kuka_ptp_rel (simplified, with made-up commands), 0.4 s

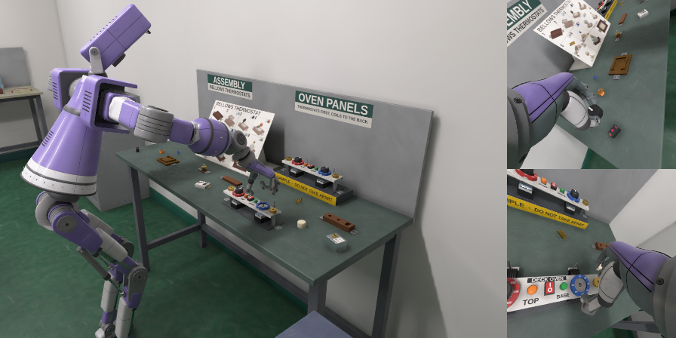R joints 97 98 -95 101 55 -44 57, 405 -563 908, -3 -1 -100, 83 -56 -2, 41, tips 15 9 116, 15 85 117, 6 44 74, -10 40 66. L joints 108 94 -103 96 122 -47 -60, 402 439 916, 0 0 -100, -71 70 0, 22, tips 15 -28 124, 24 -65 125, 6 -65 125, -10 -43 56. Torso joints 447. Base. Camera -406 -1476 1493, 60 71 -37, 76 -64 0

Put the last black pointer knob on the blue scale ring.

L: GRIP(7.4)
SET_base({forward 0.2, left -11.1, turn_left 0.00})
